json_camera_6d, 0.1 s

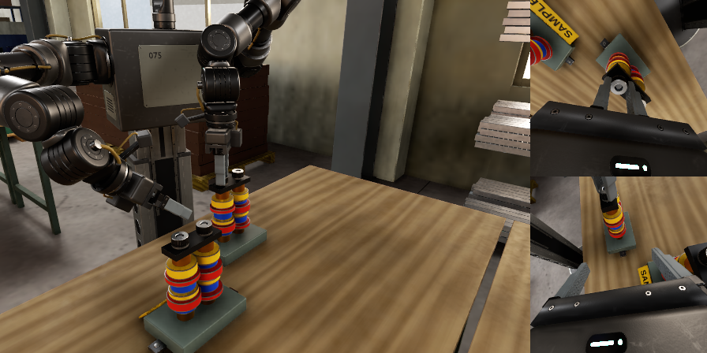R -200 55 737, 46 41 79, 78 25 -58, 110. L -99 0 850, -2 93 37, 9 -37 92, 26. Base. Camera 518, 2 -93 -37
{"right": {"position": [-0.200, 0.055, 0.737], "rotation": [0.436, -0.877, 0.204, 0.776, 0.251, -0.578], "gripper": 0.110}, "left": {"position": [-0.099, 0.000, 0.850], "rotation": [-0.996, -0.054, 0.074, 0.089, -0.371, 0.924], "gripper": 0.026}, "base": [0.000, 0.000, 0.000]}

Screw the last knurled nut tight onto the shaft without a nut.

{"right": {"position": [-0.200, 0.055, 0.738], "rotation": [0.436, -0.876, 0.204, 0.776, 0.252, -0.578], "gripper": 0.110}, "left": {"position": [-0.099, 0.000, 0.850], "rotation": [-0.781, -0.250, 0.572, 0.624, -0.280, 0.729], "gripper": 0.000}, "base": [0.000, 0.000, 0.000]}
